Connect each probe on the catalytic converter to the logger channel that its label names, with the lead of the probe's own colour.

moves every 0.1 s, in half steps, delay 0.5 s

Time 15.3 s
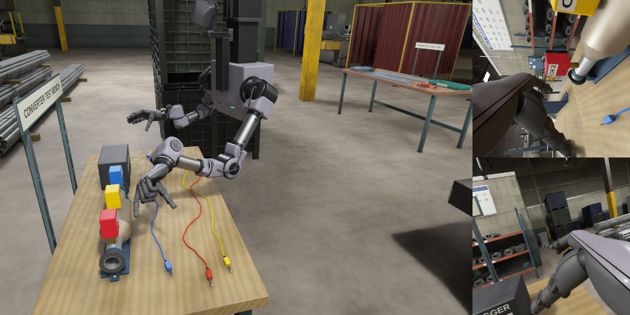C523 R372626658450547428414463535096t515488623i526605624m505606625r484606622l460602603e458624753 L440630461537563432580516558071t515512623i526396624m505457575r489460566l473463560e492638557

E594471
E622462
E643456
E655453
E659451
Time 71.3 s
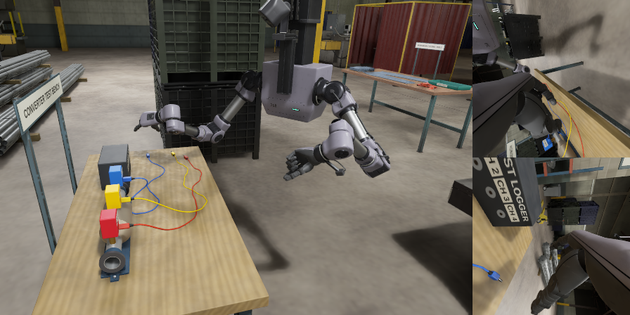C523 R386629646471563572404484476071t515488623i526604625m505543575r489540566l473538560e471640670 L547626511421558483506480402017t515476624i522431626m505457574r489460566l473462560e639626542

R487566535t500511500i499489500
R490548525t500511500i499489500
R495524512t500511500i499489500
Rt500510500i500495500
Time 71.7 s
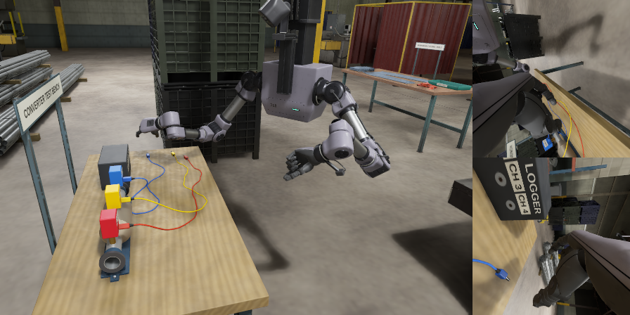C523 R384641652472563572404484476055t515497624i524590626m505543575r489540566l473538560e473641677 L547626511421558483506480402017t515476624i522431626m505457574r489460566l473462560e639626542

Rt500508500i500496500
Rt499500500
Rt500505499i499488498m500500498r500500499l500500499
R498518502t499500500i500499500m500500499r500501500
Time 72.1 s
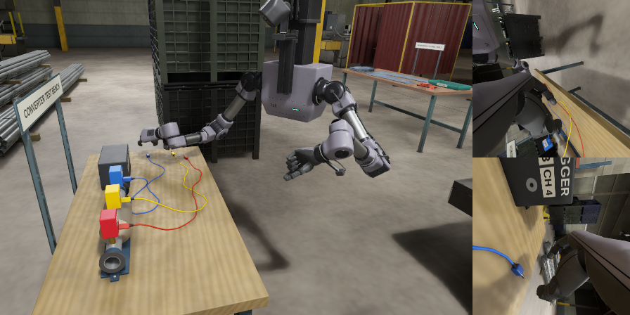C523 R381656660472563573404484476032t515512624i523575626m505543575r489540566l473538560e475641686 L547626511421558483506480402017t515476624i522431626m505457574r489460566l473462560e639626542

R495546508t500504500
R497566510t501506499i500498499r500500499
R500572506t502516497i499486496m500500497r500500497l500500498
R500554502t500501500i500502500m500500501r500499500l500500501
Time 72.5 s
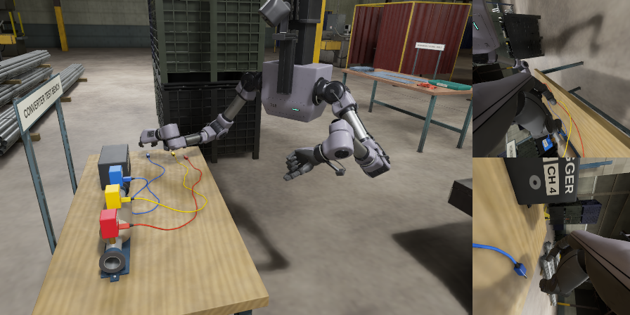C523 R381656660472563572404484476022t515519624i522570626m505543575r489540566l473538560e475641686 L547626511421558483506480402017t515476624i522431626m505457574r489460566l473462560e639626542

R500524500500500500500r500500501l500500501
Rt499493502i501511503
Ri501504501
hold
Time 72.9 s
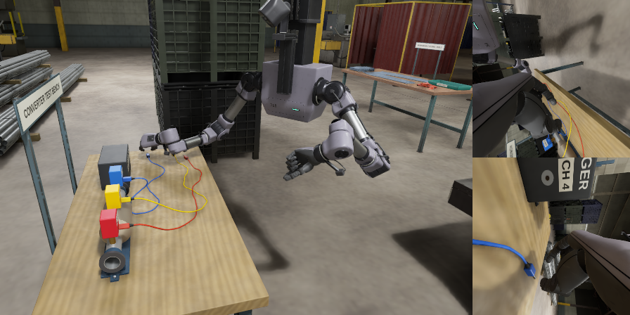C523 R380666661472563572404484476014t515525624i522565625m505543574r489540565l473537559e478643685 L547626511421558483506480402017t515476624i522431626m505457574r489460566l473462560e639626542

Ri500499500
Rt501504500i500497500
Rt500507500i499494500
Ri499494500
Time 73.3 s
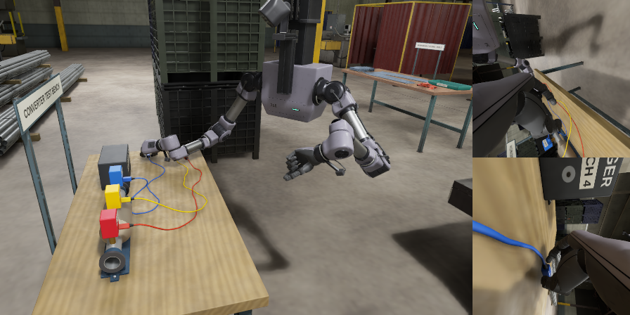C523 R380671661472563573404484476016t515525624i522568625m505543574r489540566l473537560e479644684 L547626511421558483506480402017t515476624i522431626m505457574r489460566l473462560e639626542

Rt500505500i500494500
Rt500505500i499494500
Rt500505500i499494500
Rt500505500i499494500
Rt501504498i500495498
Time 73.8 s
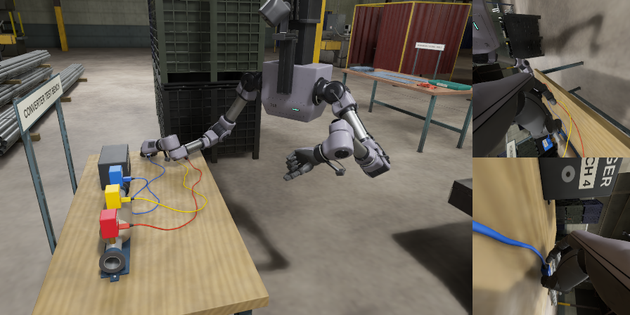C523 R380671661472563573404484476010t515529625i522564626m505543574r489540566l473538560e479644684 L547626511421558483506480402017t515476624i522431626m505457574r489460566l473462560e639626542

Rt502511496i499488495m500500497r500500498l500500498
Rt503518493i499482492r500500497
R500498500t503519493i499482492m500500497l500500497
R500490500m500500497r500500497
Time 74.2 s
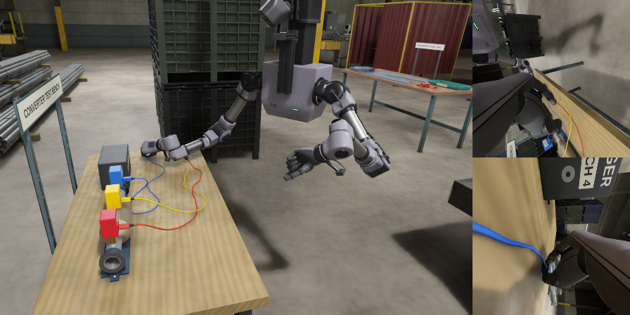C523 R380671661472563573404484476004t514532625i522560627m505543574r489540566l473538560e479644684 L547626511421558483506480402017t515476624i522431626m505457574r489460566l473462560e639626542

R500480500m500500497r500500497l500500498
R500470500m500500497l500500498
R500462500m500500497r500500497l500500498
R500458500
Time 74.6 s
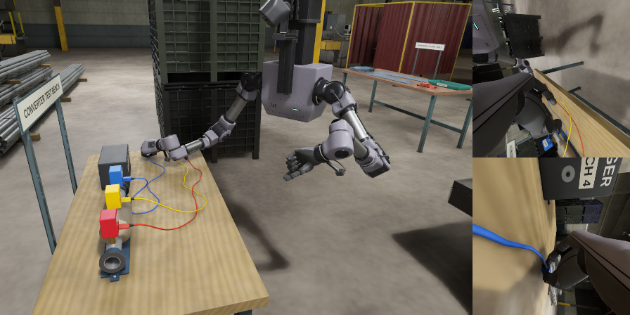C523 R380671661472563573404484476002t514534624i521558626m505543572r489540564l473538558e479644684 L547626511421558483506480402017t515476624i522431626m505457574r489460566l473462560e639626542

R498462500i499482492m500500497r500501497l500501498
R498478500
Rt505518494m500500497r500501498l500501498
R502500500
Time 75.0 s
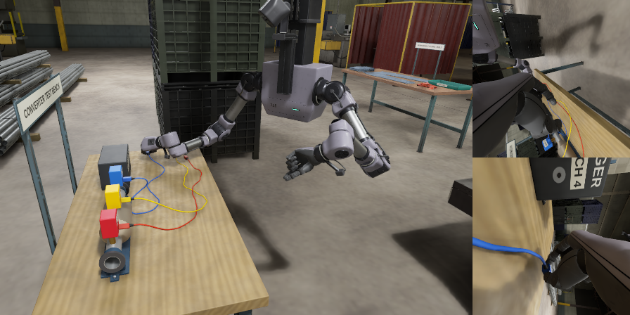C523 R380665661472563572404484476001t513534624i521558625m505543568r489540560l473538555e478643686 L547626511421558483506480402017t515476624i522431626m505457574r489460566l473462560e639626542

hold
R500500498500498500500m500501499r500501499l500501499
R505496486500492500500
R510492473500484500500
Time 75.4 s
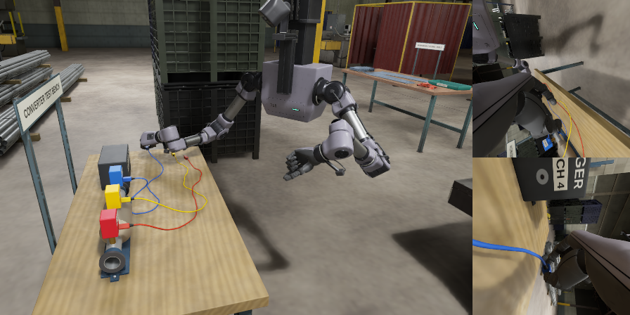C523 R380660661472563572404484476001t513534624i521558625m505543565r488541557l473538553e476641687 L547626511421558483506480402017t515476624i522431626m505457574r489460566l473462560e639626542

R515490457500474500500
R518488447498468500500
R521488441498466500500
R521488441498466502500
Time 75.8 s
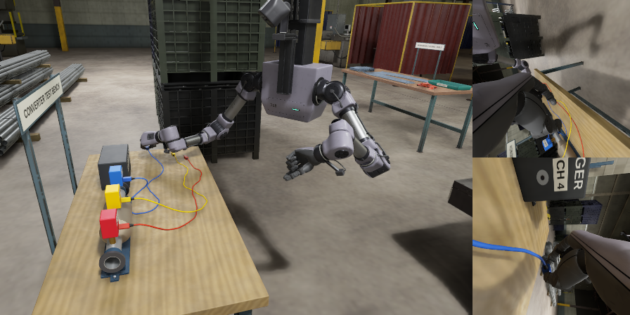C523 R380660660470563572405484474002t513534624i521558625m505544563r488542556l472539552e477642687 L547626511421558483506480402017t515476624i522431626m505457574r489460566l473462560e639626542

R521492443498466502500
R521492443498464500500t506518494r500501500l500501499
R519494443498464500500
R519496443498464500500
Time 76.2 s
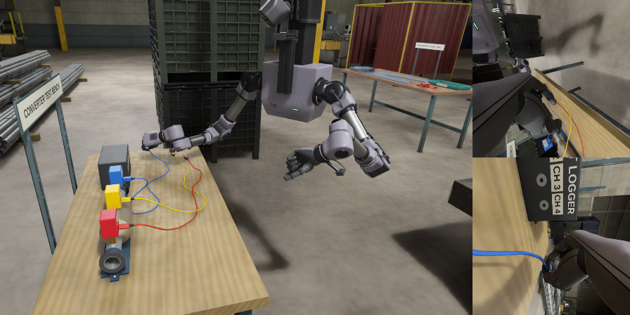C523 R384657649455563563413484454002t513534624i521558625m505544563r488542556l472540552e480644688 L547626511421558483506480402017t515476624i522431626m505457574r489460566l473462560e639626542

R521498443498464500500
R518500445498466502500
R519502443498466502500
R519504443498464500500
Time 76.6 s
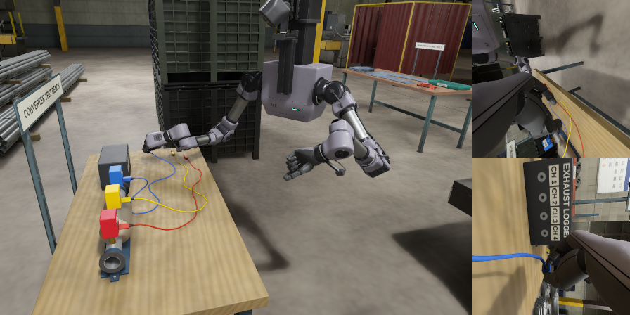C523 R387655638442563551425483436002t514534624i521558625m505544563r488543556l472540551e484645689 L547626511421558483506480402017t515476624i522431626m505457574r489460566l473462560e639626542

R519504443498464500500
R516506445498464500500
R516508445498464500500
R516508445498464500500
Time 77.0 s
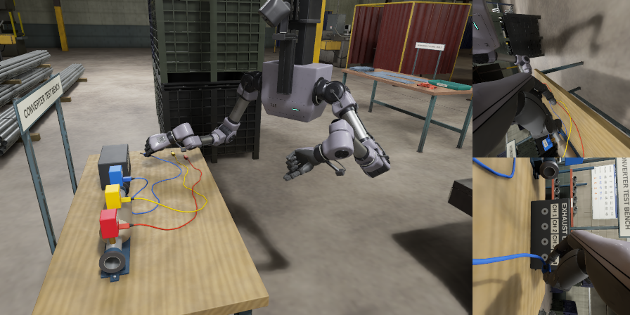C523 R391655623429563531447482417002t514534624i521558625m505544563r488543556l472540551e488647688 L547626511421558483506480402017t515476624i522431626m505457574r489460566l473462560e639626542

R516508445498466500500
R517510443498466500500
R517512443498464500500
R512510447498466500500
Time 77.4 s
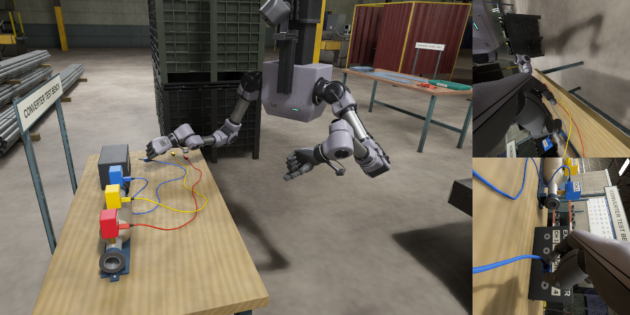C523 R395657610423563511471481406002t514534624i521558625m505544563r488543556l472540551e490648686 L547626511421558483506480402017t515476624i522431626m505457574r489460566l473462560e639626542

R498508456500474500500
R483508465500482500500
R474506478500490500500
R471504488
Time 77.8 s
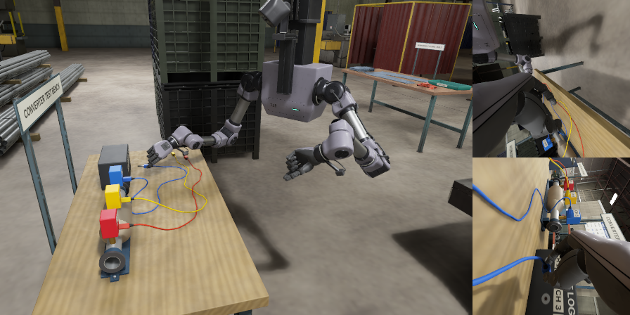C523 R399659597423563490496480402002t514534624i521558625m505544563r488543556l472540551e489649682 L547626511421558483506480402017t515476624i522431626m505457574r489460566l473462560e639626542

R482502497
hold
hold
hold
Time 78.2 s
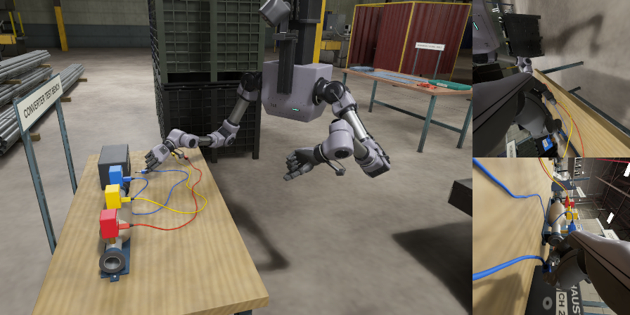C523 R396661589425563479511480403002t514534624i521558625m505544563r488543556l472540551e485648678 L547626511421558483506480402017t515476624i522431626m505457574r489460566l473462560e639626542

R500500500500500498500
R496500500498500496500
R492500497498500496500
R490500497
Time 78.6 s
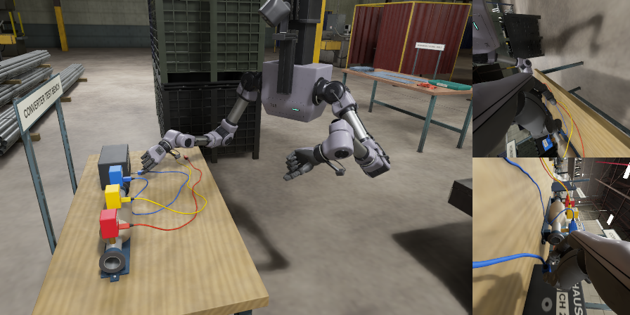C523 R394661588425563479511480403002t514534624i521558625m505544563r488543556l472540551e483647677 L547626511421558483506480402017t515476624i522431626m505457574r489460566l473462560e639626542

R490500497
R490500497t506518494
R488500497
R488500497
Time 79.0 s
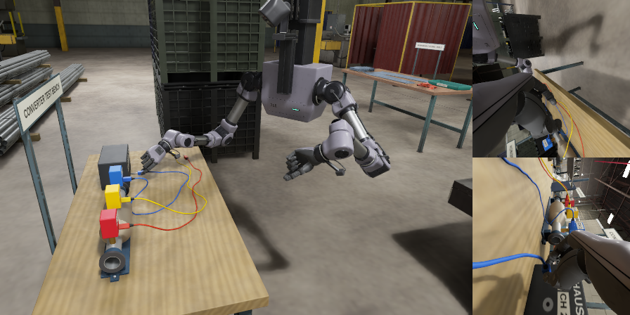C523 R393661588426564478510479403002t514534624i521558625m505544563r488543556l472540551e483647677 L547626511421558483506480402017t515476624i522431626m505457574r489460566l473462560e639626542

R488498497
R488498497
R488500499
R490502499
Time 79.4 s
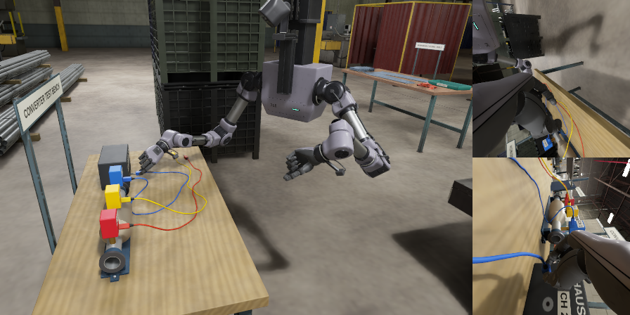C523 R391661587427564478510479403002t515534624i521558625m505544563r488543556l472540551e481646675 L547626511421558483506480402017t515476624i522431626m505457574r489460566l473462560e639626542

R490500497
hold
R494500500
hold
